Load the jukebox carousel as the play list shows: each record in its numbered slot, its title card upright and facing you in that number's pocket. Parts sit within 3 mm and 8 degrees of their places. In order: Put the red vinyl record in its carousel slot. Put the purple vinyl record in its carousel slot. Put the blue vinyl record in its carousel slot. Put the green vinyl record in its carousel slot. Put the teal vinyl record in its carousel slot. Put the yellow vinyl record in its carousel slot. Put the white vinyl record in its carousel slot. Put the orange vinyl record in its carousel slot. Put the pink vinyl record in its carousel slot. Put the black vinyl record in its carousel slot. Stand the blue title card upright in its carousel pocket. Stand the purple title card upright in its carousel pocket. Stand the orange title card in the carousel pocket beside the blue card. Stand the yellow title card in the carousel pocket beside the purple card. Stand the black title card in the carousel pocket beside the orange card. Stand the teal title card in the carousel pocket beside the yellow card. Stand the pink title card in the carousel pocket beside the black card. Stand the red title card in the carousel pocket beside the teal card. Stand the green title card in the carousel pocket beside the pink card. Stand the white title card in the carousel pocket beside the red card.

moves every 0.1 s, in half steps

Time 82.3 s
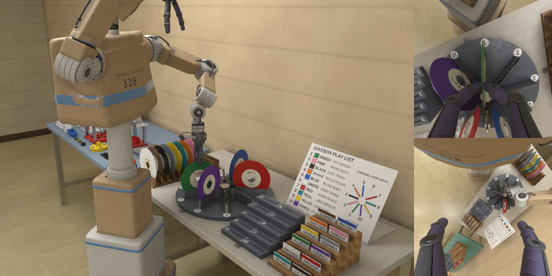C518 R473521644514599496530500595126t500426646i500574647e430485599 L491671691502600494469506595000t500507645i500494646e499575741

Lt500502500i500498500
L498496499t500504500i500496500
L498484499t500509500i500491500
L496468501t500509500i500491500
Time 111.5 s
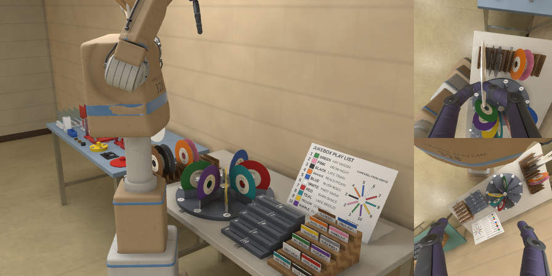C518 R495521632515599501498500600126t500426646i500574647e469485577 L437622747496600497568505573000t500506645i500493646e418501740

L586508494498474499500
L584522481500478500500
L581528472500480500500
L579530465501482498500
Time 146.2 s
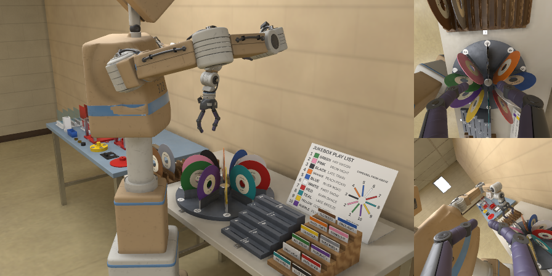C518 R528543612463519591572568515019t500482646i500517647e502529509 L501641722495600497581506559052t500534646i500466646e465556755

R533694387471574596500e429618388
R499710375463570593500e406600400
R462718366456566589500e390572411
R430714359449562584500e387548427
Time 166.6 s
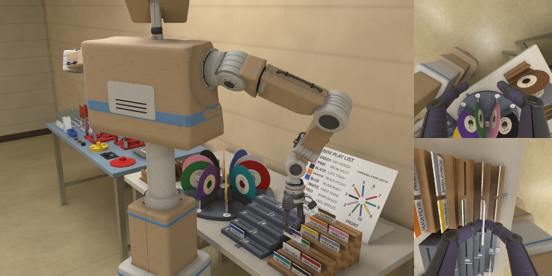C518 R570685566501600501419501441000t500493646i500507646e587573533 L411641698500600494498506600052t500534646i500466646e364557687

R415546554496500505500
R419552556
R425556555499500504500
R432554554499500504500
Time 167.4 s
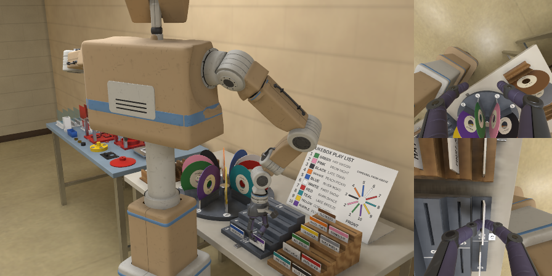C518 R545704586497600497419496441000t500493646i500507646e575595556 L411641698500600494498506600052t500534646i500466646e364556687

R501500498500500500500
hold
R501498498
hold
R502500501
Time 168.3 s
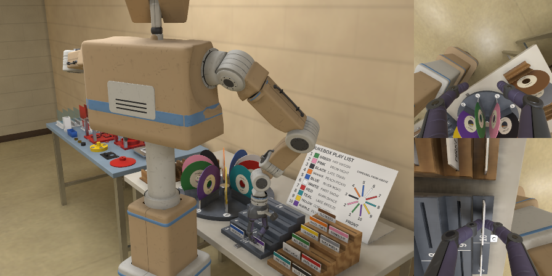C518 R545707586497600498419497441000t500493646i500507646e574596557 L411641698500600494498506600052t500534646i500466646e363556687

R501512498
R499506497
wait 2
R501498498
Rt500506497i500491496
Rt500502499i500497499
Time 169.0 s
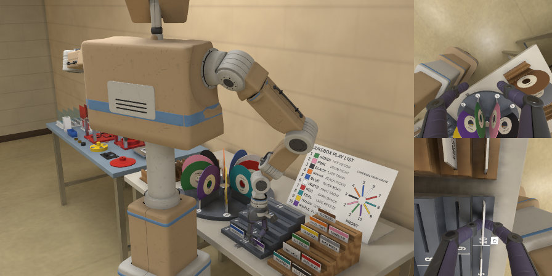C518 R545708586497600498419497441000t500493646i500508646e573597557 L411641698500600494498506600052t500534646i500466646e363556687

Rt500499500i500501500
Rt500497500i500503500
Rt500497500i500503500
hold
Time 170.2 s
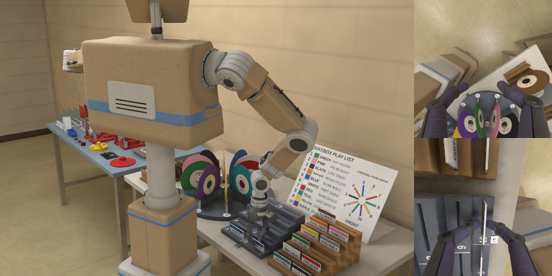C518 R545707586497600498419497441008t500487646i500512646e573597557 L411641698500600494498506600052t500534646i500466646e364556687

hold
R499496497
R499496497
R501490498
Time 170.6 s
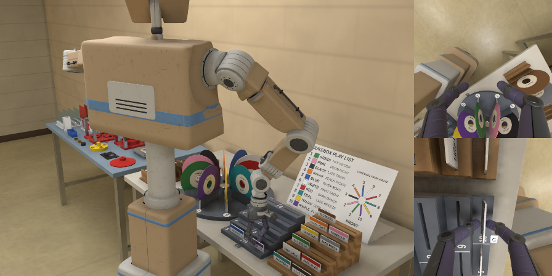C518 R545707586497600498419497441008t500487646i500512646e573597557 L411641698500600494498506600052t500534646i500466646e364556687

R501484498i500501500
R501474498
R501470498
R501478498
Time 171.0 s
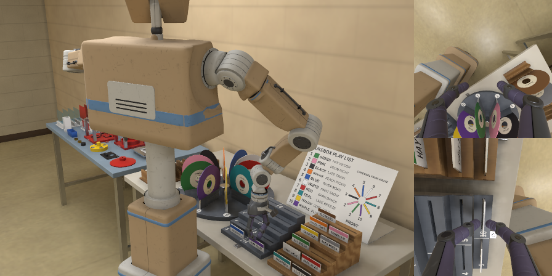C518 R545702587497600498419497441009t500487646i500513646e575595556 L411641698500600494498506600052t500534646i500466646e363556687

hold
hold
hold
R522482497501500498500t500495500i500505500
R547462497
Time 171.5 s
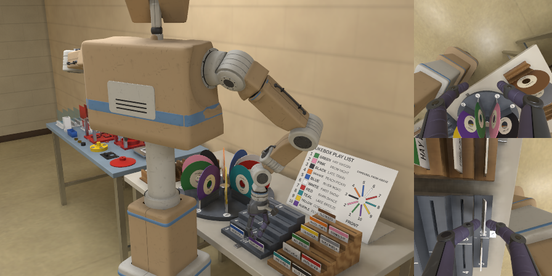C518 R547701586498600498419497441011t500486646i500513646e577593555 L411641698500600494498506600052t500534646i500466646e364556687

R575448497503500497500
R589442498503500497500
R595440498501500496500
R599442499501500496500e535440478
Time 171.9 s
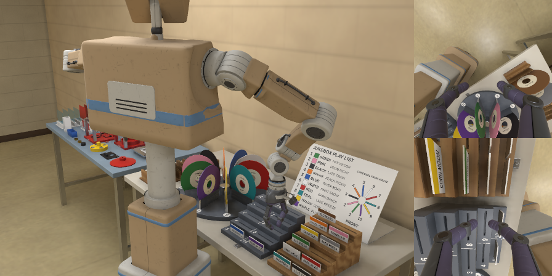C518 R564689586500600500419500441019t500482646i500517647e584583549 L411641698500600494498506600052t500534646i500466646e364556687

R603448500503500497500
R604456498503500497500
R606472497501500496500
R608486497501500496500
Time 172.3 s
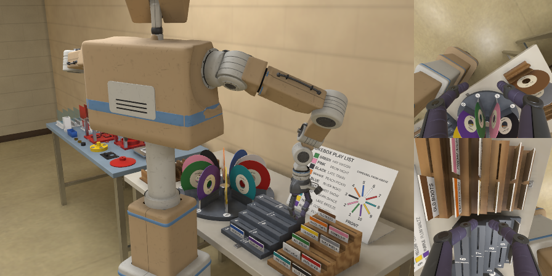C518 R586681586503600502419503441019t500482646i500518647e589573545 L411641698500600494498506600052t500534646i500466646e363557687

R589500498503500497500
R562506497
R534504499
hold
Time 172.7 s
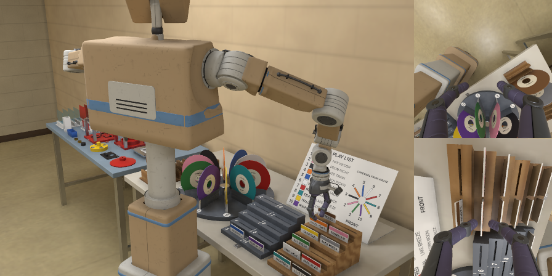C518 R600682586504600503419505441019t500482646i500518647e589572545 L411641698500600494498506600052t500534646i500466646e363557687

hold
hold
hold
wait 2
R496500499
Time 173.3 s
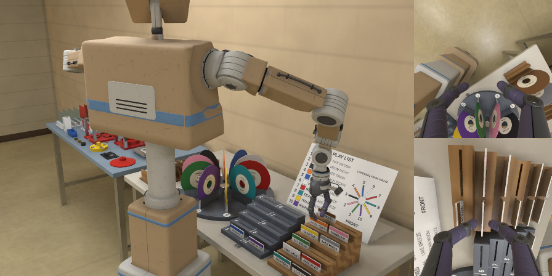C518 R600681586504600503419505441019t500482646i500518647e589572545 L411641698500600494498506600052t500534646i500466646e363557687

hold
R498498499
hold
hold
R500512500t500504500i500495500
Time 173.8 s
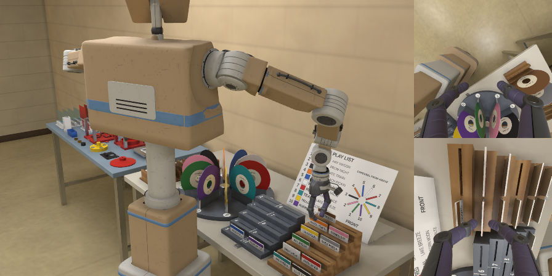C518 R600682586504600503419505441019t500482646i500517647e589573546 L411641698500600494498506600052t500534646i500466646e363557687

R500526500
R498528499501500498500t500504500i500495500
R497522497t500504500i500495500
Rt500504500i500495500
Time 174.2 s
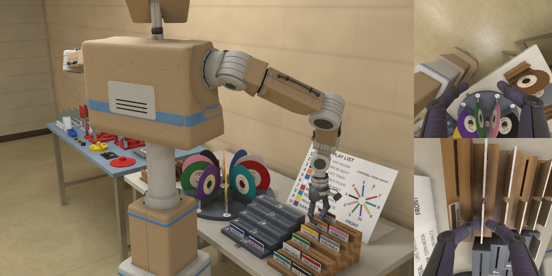C518 R600688586505600503419506441007t500488646i500511647e588576548 L411641698500600494498506600052t500534646i500466646e363557687

R497502497t500504500i500495500
R498498499t500504500i500495500
Rt500504500i500495500
Rt500501500i500497499
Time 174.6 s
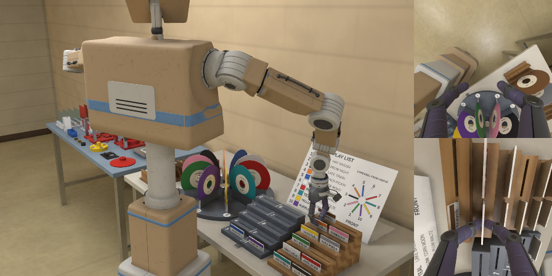C518 R600688586505600503419506441000t500491646i500508647e588576548 L411641698500600494498506600052t500534646i500466646e363557687

Rt500504498i500493496
Rt500507496i500488493
Rt500508496i500488494
R499496497t500508496i500488494
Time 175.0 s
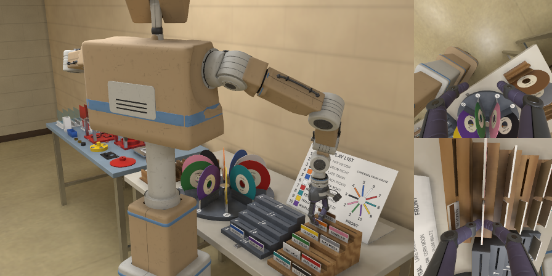C518 R600688587505600503419506441000t500492645i500507646e588576548 L411641698500600494498506600052t500534646i500466646e363557687

R499486497i500488495
R498472499
R489450503
R474434508499500502500
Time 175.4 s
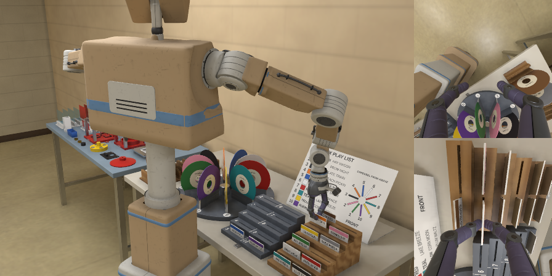C518 R599681587505600504419506441000t500492645i500507646e589573546 L411641698500600494498506600052t500534646i500466646e363557687

R446436518497500503500
R421448529497500503500
R404474536497500503500e500506540
R401498539497500503500
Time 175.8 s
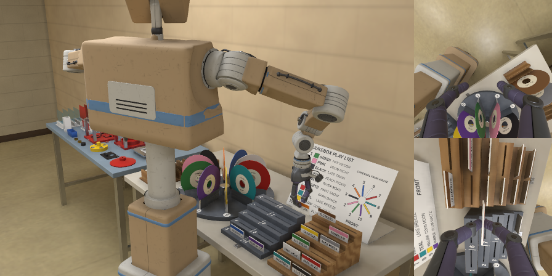C518 R582673593503600502419504441000t500492645i500507646e590570547 L411641698500600494498506600052t500534646i500466646e363557687

R400518541496500505500
R401530539
R404540536499500504500
R407546535499500504500
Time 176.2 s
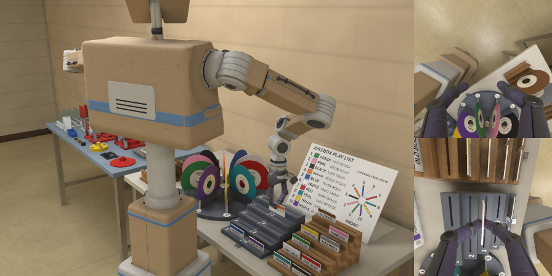C518 R562680602501600500419500441000t500492645i500507646e586579560 L411641698500600494498506600052t500534646i500466646e363557687

R408550537499500504500
R414550537499500504500
R417556540499500504500
R426558539499500504500
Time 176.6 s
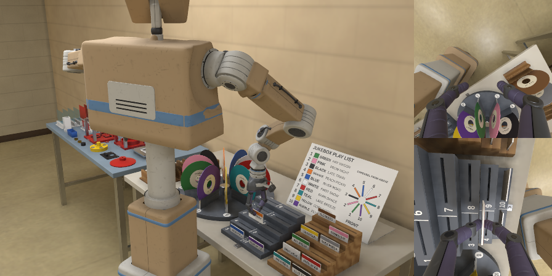C518 R545692611498600498419497442000t500492645i500507646e575590573 L411641698500600494498506600052t500534646i500466646e363557687

R443550534
R461536523499500502500
R480516508
R493504502
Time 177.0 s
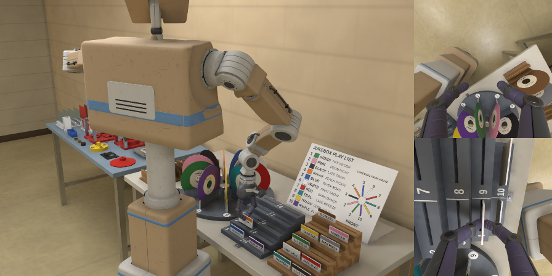C518 R537698615497600497419496441000t500492645i500507646e565596580 L411641698500600494498506600052t500534646i500466646e363557687

hold
hold
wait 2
R503498497
hold
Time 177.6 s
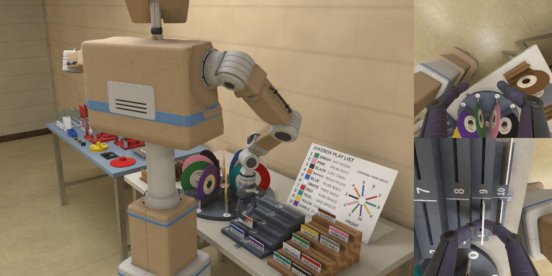C518 R537698615497600497419496441000t500492645i500507646e565596580 L411641698500600494498506600052t500534646i500466646e363557687

R503496497
hold
hold
hold
R500502500501500498500
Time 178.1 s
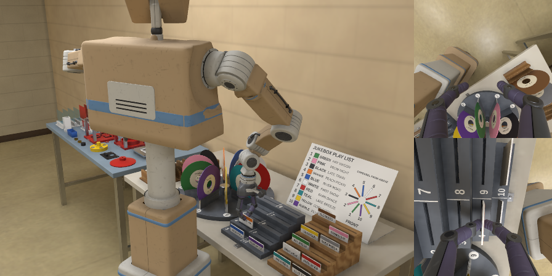C518 R538698615497600497419496441000t500492645i500507646e566596580 L411641698500600494498506600052t500534646i500466646e363557687

R500508500
R501510498
R501512498503500499500
R499512497
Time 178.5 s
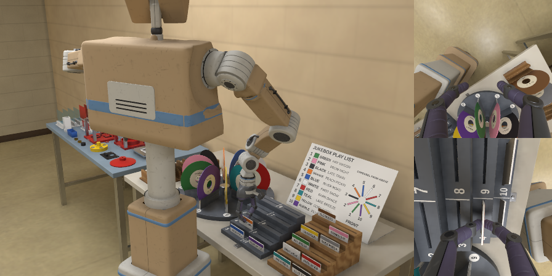C518 R538701616498600498419497441000t500492645i500507646e564597581 L411641698500600494498506600052t500534646i500466646e363557687

R499512496
R501506498
hold
hold
Rt500506498i500491496
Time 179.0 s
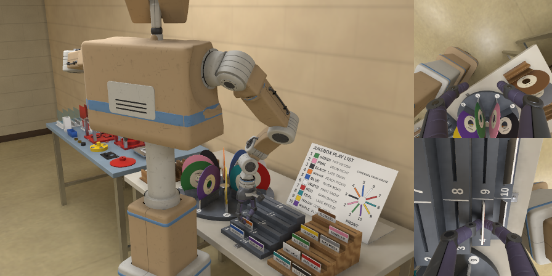C518 R538702616498600499419498441000t500492645i500507646e563597581 L411641698500600494498506600052t500534646i500466646e363557687

Rt500502499i500497499
Rt500499500i500501500
Rt500497500i500503500
Rt500497500i500503500
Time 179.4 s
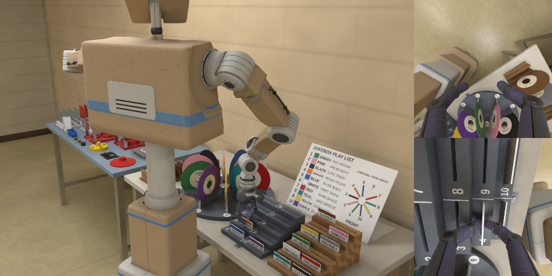C518 R538702616498600499419498441003t500489646i500509646e563597581 L411641698500600494498506600052t500534646i500466646e363557687

hold
Ri500503500
hold
Rt500499500
hold
R501496496
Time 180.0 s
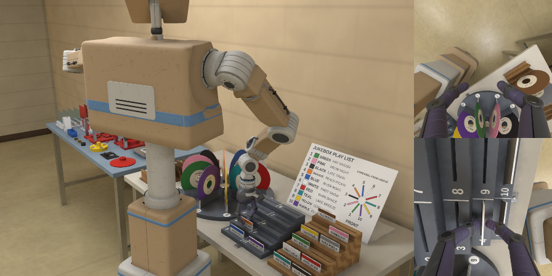C518 R538702616498600499419498441008t500487646i500512646e563597581 L411641698500600494498506600052t500534646i500466646e363557687

R501494496
R501494498
hold
R499496497
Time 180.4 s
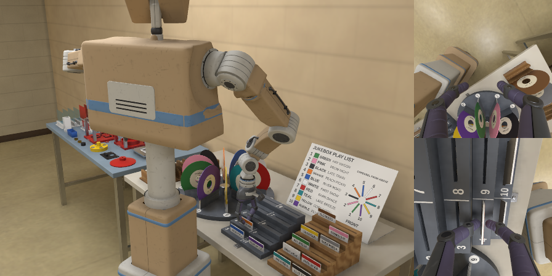C518 R538702616498600499419498441008t500487646i500512647e564597580 L411641698500600494498506600052t500534646i500466646e363557687

hold
R501494498
R501490498
R501484498
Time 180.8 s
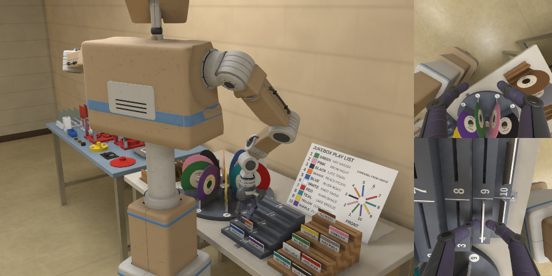C518 R538701616498600499419498441008t500487646i500512647e564597580 L411641698500600494498506600052t500534646i500466646e363557687

R501474496
R501470496
R501478498
R501490498
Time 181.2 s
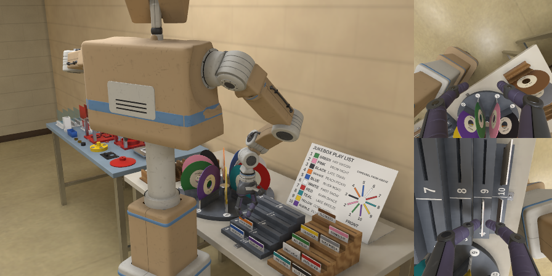C518 R538696616498600499419498441008t500487646i500512647e566595580 L411641698500600494498506600052t500534646i500466646e363557687

hold
hold
R518486485t500495500i500505500
R539472471
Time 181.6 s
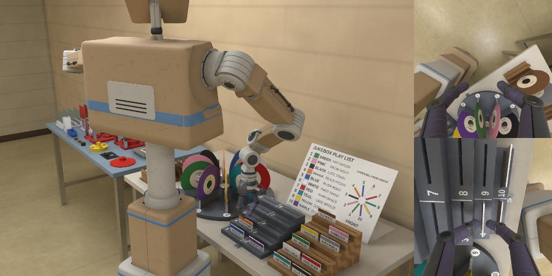C518 R540694614498600499419498441013t500485646i500514646e568595579 L411641698500600494498506600052t500534646i500466646e363557687

R560460457501500498500e554464459
R572458448503500497500e559458448
R583460441
R585470439501500498500
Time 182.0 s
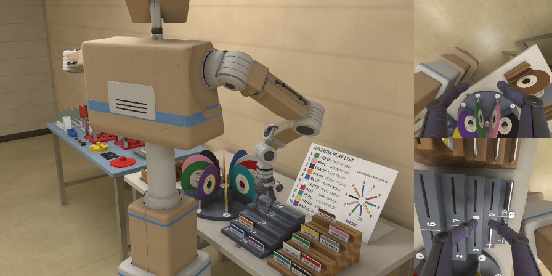C518 R555687603500600500419500441018t500482646i500517647e580587567 L411641698500600494498506600052t500534646i500466646e363557687

R587476440501500496500
R585482439
R590486437503500497500
R589492441
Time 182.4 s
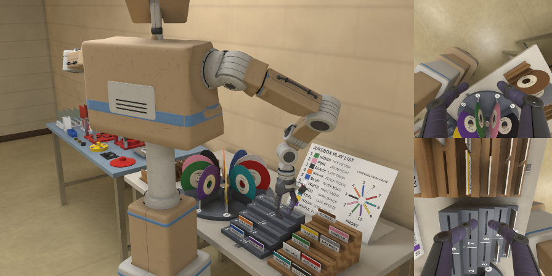C518 R574683591503600502419503441018t500482646i500517647e587579552 L411641698500600494498506600052t500534646i500466646e363557687

R589502439503500497500
R582510443
R566514452501500496500
R547512467
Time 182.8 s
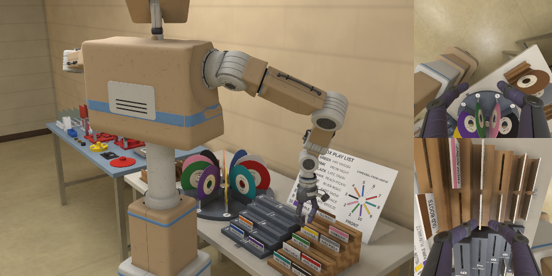C518 R589686581504600503419505441018t500482646i500517647e588574542 L411641698500600494498506600052t500534646i500466646e363557687

R523506482
hold
hold
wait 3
R497498501
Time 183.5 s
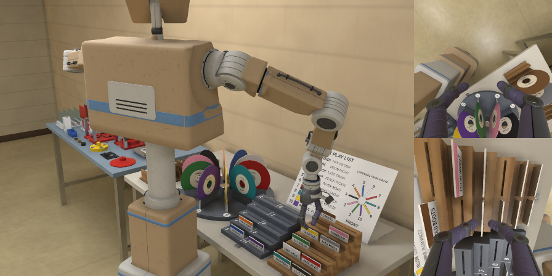C518 R591687579505600503419505441018t500482646i500517647e588574541 L411641698500600494498506600052t500534646i500466646e363557687

hold
hold
hold
R499512497502500501500t500504500i500495500
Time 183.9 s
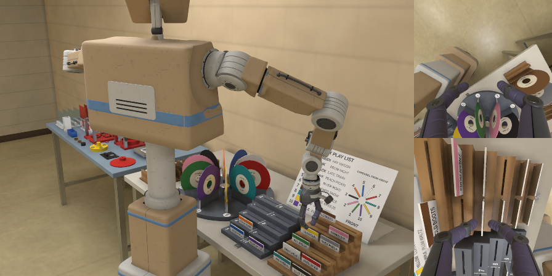C518 R591687580505600503419505441018t500482646i500517647e588574541 L411641698500600494498506600052t500534646i500466646e363557687

R501528498
R499530497t500504500i500495500
R497522497t500504500i500495500
R497510497t500504500i500495500
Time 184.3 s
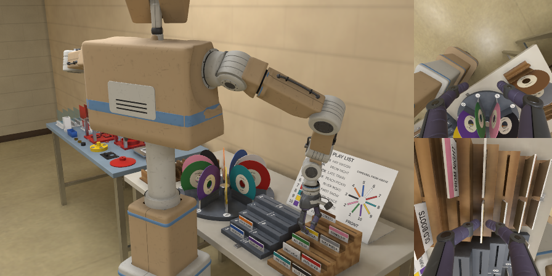C518 R591692580504600503419505441008t500487646i500512647e587578543 L411641698500600494498506600052t500534646i500466646e363557687

Rt500504500i500495500
R498498499t500504500i500495500
Rt500504500i500495500
Rt500501499i500497498
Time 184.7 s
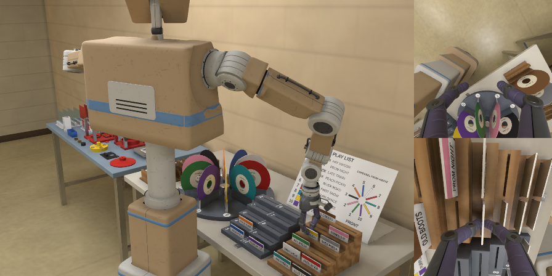C518 R591693580504600503419505441000t500491646i500508648e587578543 L411641698500600494498506600052t500534646i500466646e363557687

Rt500504498i500492496
Rt500507496i500488493
Rt500508496i500488494
R499496497
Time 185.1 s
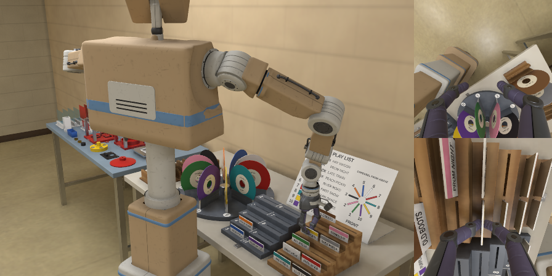C518 R591693580504600503419505441000t500491645i500506646e587578543 L411641698500600494498506600052t500534646i500466646e363557687

R501486498t500508497i500488495
R498470499
R484448503
R464434507499500502500
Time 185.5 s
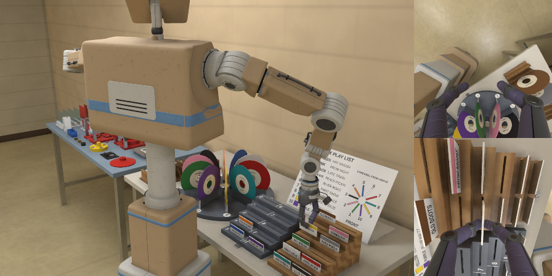C518 R589685580504600504419506441000t500492646i500506646e588575541 L411641698500600494498506600052t500534646i500466646e363557687

R434446516497500503500e508482509
R410474525496500505500e501504534
R397510532496498507500
R402538531496500507500
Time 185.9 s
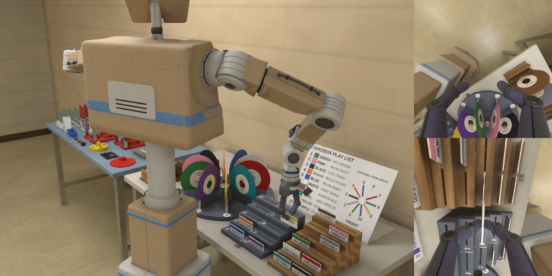C518 R571683586501600501419501441000t500492646i500506646e588575545 L411641698500600494498506600052t500534646i500466646e364557687

R408560529496500507500
R417570528496500505500
R438562522497500503500
R459546516497500503500
